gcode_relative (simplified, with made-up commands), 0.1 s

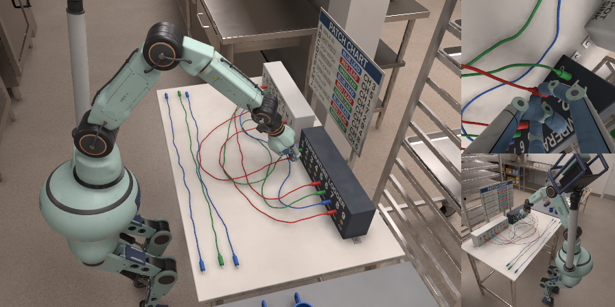R 580 -109 67, 44 2 -90, 90 4 44, 17, tips 0 28 101, 10 3 143, -11 1 143. Base. Camera 131 -1050 1037, 18 71 -68, 97 -24 0

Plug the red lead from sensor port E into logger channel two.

G91 G1 X0.6 Y0.0 Z-0.6 A0.0 B0.0 C0.0 S14.5
